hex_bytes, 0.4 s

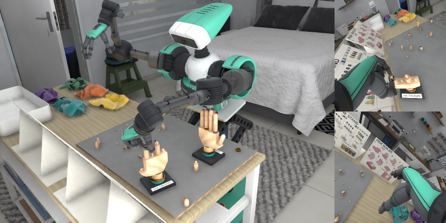R -335 319 1309, -1 100 1, -72 0 -69, 96, tips 15 -12 123, 21 106 124, 4 106 125, -13 107 122, -28 104 102. L -112 533 819, 13 98 18, 77 1 -64, 12, tips 16 -23 107, 19 -55 109, 6 -45 63, -10 -43 56, -22 -42 51. Base. Camera 1512, -3 44 90, 100 6 0

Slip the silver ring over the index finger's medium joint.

8008008008008008000008008008008008008008008008008008008008008008007D97FF8127E77C87FEFFF800800800800800800800800800800800800800800800800800800
